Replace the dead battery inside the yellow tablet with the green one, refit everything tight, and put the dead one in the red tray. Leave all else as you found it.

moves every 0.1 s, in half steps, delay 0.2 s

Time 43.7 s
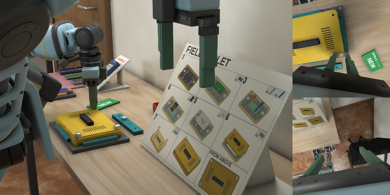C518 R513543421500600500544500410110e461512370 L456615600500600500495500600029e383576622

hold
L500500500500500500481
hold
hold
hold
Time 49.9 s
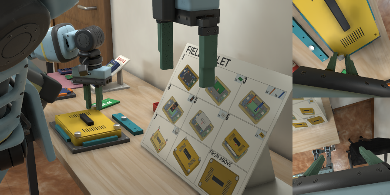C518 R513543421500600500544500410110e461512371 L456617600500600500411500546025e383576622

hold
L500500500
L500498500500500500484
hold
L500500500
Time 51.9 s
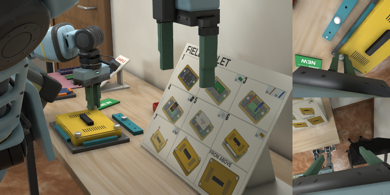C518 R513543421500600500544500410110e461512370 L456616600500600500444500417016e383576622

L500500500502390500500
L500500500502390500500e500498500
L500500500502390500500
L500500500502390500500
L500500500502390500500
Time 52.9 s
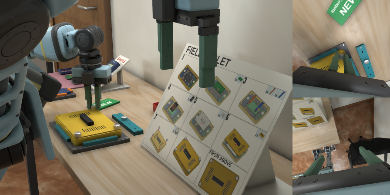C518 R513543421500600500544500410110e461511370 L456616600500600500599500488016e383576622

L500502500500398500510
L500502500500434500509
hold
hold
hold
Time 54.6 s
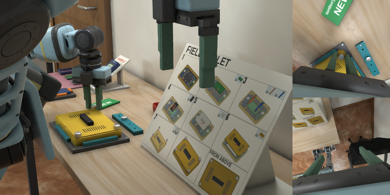C518 R513543421500600500544500410110e461511370 L456617600500600500585500447025e383577622

L500500500500610500500
L500500500498610500500
L500500500498610500500
L500500500500612500500
L500500500500612500500e500496500
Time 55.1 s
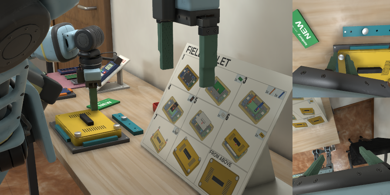C518 R513543421500600500544500410110e460512371 L456616600500600500509500400025e383576622

L500500500500610500500
L500500500500610500500
L500500500500610500500
L500500500500610500500e502496500
L500500500500610500500
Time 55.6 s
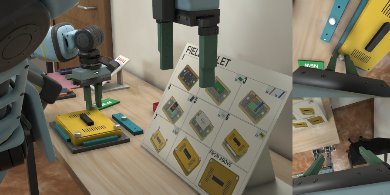C518 R513543421500600500544500410110e461512371 L456616600500600500414500449025e383576622

L500500500500610500500
L500500500500610500500
L500500500500610500500e502496500
L500500500500610500500
L500500500500604500500
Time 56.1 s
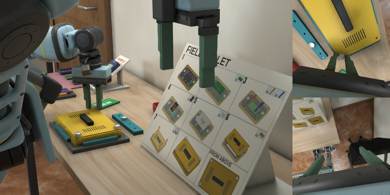C518 R513543421500600500544500410110e461512371 L456617600500600500407500537025e383576622

L500500500500564502500
L500500500500524500500
L500500500500504500500
L498500500500500500484
L500500500
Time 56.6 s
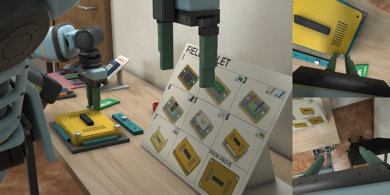C518 R513543421500600500544500410110e461512371 L456616600500600500445500583025e383576622

hold
hold
L500500500500492500500
L500500500500454500500
L500500500500414500500
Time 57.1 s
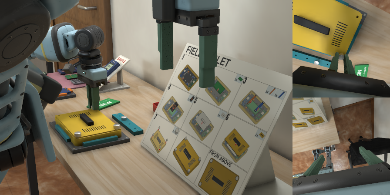C518 R513543421500600500544500410110e461512371 L456616600500600500444500583016e383576622

L500500500500394500500e500496500
L500500500500390500500
L500500500502390500500
L500500500502390500500
L500500500500390500500e500496500
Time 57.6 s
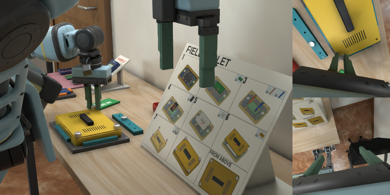C518 R513543421500600500544500410110e461512371 L456616600500600500400500505016e383576622

L500500500500390500500
L500500500500388500500
L500500500502388500500
L500500500502390500500
L500500500500390500500e498496500
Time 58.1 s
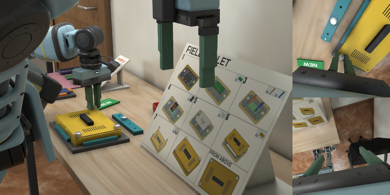C518 R513543421500600500544500410110e461512371 L456616600500600500436500423016e383576622

L500500500500390500500
L500500500502390500500
L500500500502390500500
L500500500502390500500e498496500
L500500500502390500500
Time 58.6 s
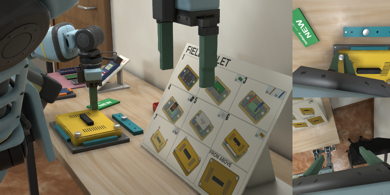C518 R513543421500600500544500410110e461512371 L456616600500600500532500405016e383576622

L500500500502390500500
L500500500500390500500
L500500498500390500500
L500500498502390500500e498496500
L500502500502388500500
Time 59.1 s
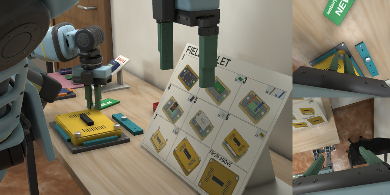C518 R513543421500600500544500410110e461512370 L456616600500600500597500477016e383576622

L500502500502388500500
L500502500500396500510
L500502500500436498509
L500500500500476498500
hold
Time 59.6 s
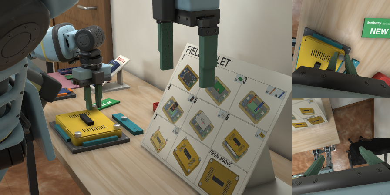C518 R513543421500600500544500410110e461512370 L456617600499600500574501567026e383576622

L500500500500508500500
L500500500500546500500
L500500500500586500500e500496500
L500500500500606500500
L500500500500610500500
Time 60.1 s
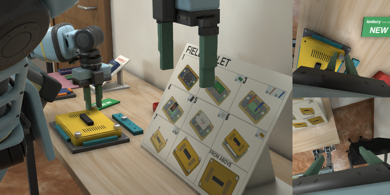C518 R513543421500600500544500410110e461512370 L456616600500600500585500553025e383577622

L500500500500612500500
L500500500500612500500e502498500
L500500500500610502500
L500500500500610500500
L500500500498610500500e500498500
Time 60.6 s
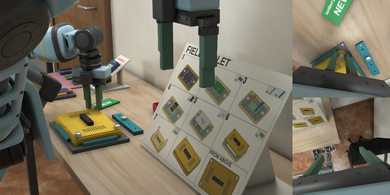C518 R513543421500600500544500410110e461512370 L456617600500600500589500455025e383576622

L500500500500610500500
L500500500500610500500
L500500500500610500500
L500500500500610502500e502494501
L500500500500610502500
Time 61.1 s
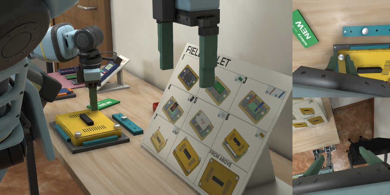C518 R513543421500600500544500410110e461512370 L456616600501600500509500400025e382576622

L500500500498610500500
L500500500498612500500
L500500500500610500500
L500500500500610500500e500496500
L500500500500610500500
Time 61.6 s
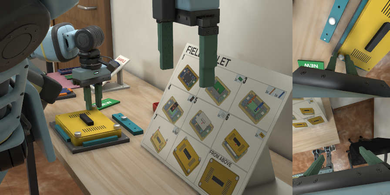C518 R513543421500600500544500410110e461512371 L456617600500600500414500449025e383576622

L500500500500610500500
L500500500500612500500
L500500500498610500500
L500500500498610500500e500494500
L500500500500602500500
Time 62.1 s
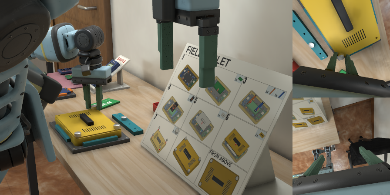C518 R513543421500600500544500410110e461512371 L456616600500600500407500538025e383576622

L500498500500566500500
hold
hold
L500502500500500500484
hold
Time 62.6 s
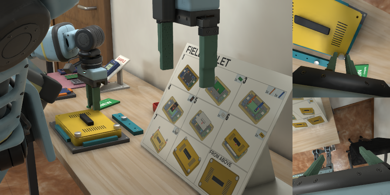C518 R513543421500600500544500410110e461512371 L456616600500600500445500583025e383576622

L500500500
hold
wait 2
L500500500502454500500
L500500500502408500500
L500500500502390500500
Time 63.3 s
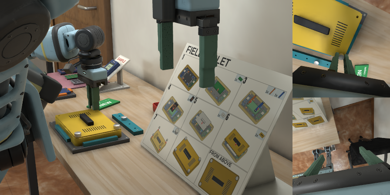C518 R513543421500600500544500410110e461512371 L456617600500600500445500583016e383576622

L500500500500390500500e500496500
L500500500500390500500
L500500500502390500500
L500500500502390500500
L500500500500390500500
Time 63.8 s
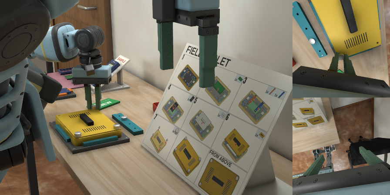C518 R513543421500600500544500410110e461512371 L456616600500600500400500504016e383576622

L500500500500390500500e498494500
L500500500500390500500
L500500500502390500500
L500500500502390500500
L500500500500390500500
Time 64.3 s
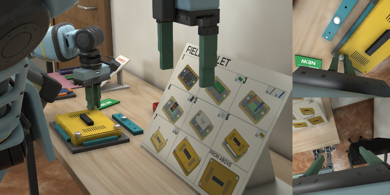C518 R513543421500600500544500410110e461512371 L456616600500600500444500417016e383576622

L500500500500390500500e498496500
L500500500502388500500
L500500500502388500500
L500500500502390500500
L500500500502390500500
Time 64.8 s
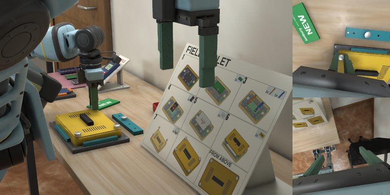C518 R513543421500600500544500410110e461512370 L456616600500600500542500409016e383576622

L500500500502390500500e498498500
L500500500502390500500
L500498500500390500500
L500496500500390500500e500498500
L500496500502390500500
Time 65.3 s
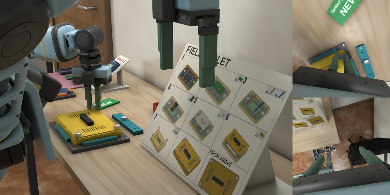C518 R513543421500600500544500410110e461512370 L456616600500600500600500498016e383576622

L500496500502398500500
L500498500500434500500
hold
L500500500500496500500
hold
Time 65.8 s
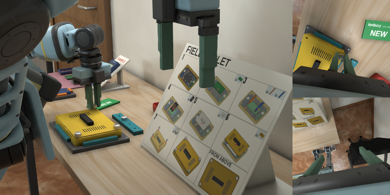C518 R513543421500600500544500410110e461511370 L456616600500600500572500569016e383576622

hold
L500488500500514500500
L502478500500530500500
L508478500500560500500e511488502
L515484501500588500500e516490500
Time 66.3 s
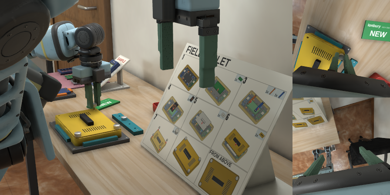C518 R513543421500600500544500410110e461511370 L456614600500600500576500566016e383576622

L521488501500602500500e522498499
L527492500498602500500e528500497
L531496501498602500500e531500499
L535498500500604500500
L537500499500606500500
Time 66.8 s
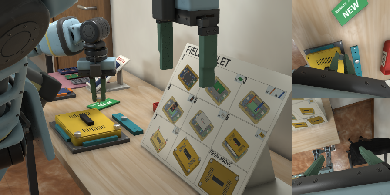C518 R513543421500600500544500410110e461512370 L462610600500600500598500479016e390574622

L537500501500604500500
L533504502500604500500
L531504501500604500500e527498493
L527506500500604500500e521496495
L523508501500602500500e518500496
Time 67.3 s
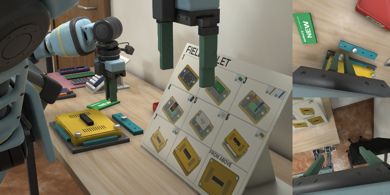C518 R513543421500600500544500410110e461512371 L470611600500600500547500412016e397576621

L516514500500594500500e512506497
L510518500500578500500e506506499
L504530499500546500500
L500538500
L500528500
